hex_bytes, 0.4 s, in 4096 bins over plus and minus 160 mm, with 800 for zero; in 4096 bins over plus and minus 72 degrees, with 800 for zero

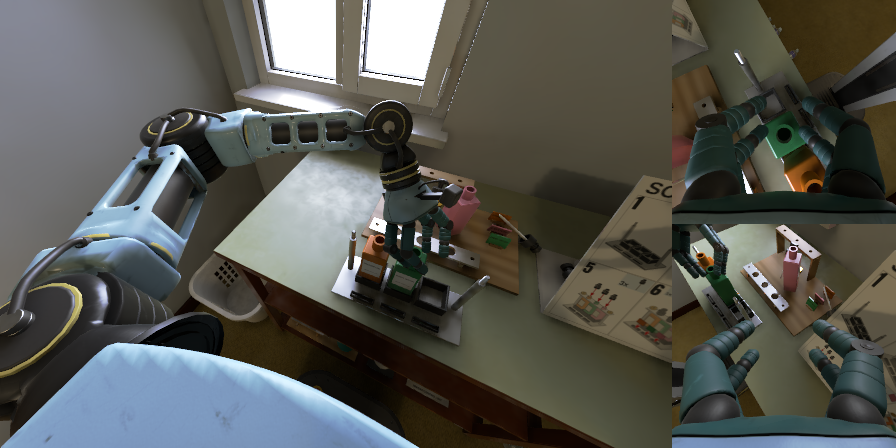R 425 251 100, -35 64 68, 89 0 46, 60, tips 19 -38 131, 19 38 131, -19 38 131, -19 -38 131. L 152 342 211, 36 79 -50, -81 0 -59, 36, tips 19 26 131, 19 -26 131, -19 -26 131, -19 26 131. Base. Camera 503, 0 77 64, 100 0 0

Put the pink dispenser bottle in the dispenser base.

80080080080080080077680080080080080080080080080080080080086A74760B8968087529ED800800800800800800800800800800800800800800800
